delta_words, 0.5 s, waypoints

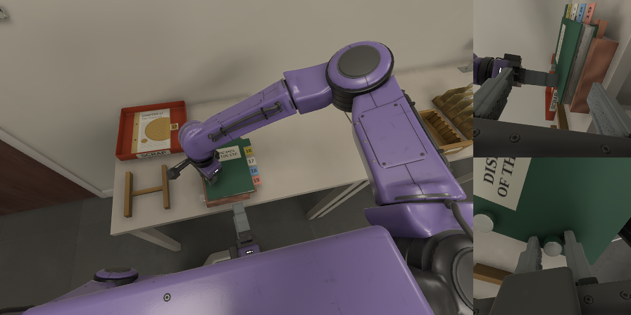R -91 608 276, 0 100 0, 73 0 -69, 32. L 6 588 150, -23 6 97, 1 100 -6, 94. Base. Head -12 60. Camera 685, 0 87 50, 100 0 0

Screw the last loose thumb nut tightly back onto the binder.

R up 1 near 1 ccw 44 L right 0 tipaway 0 B500500500
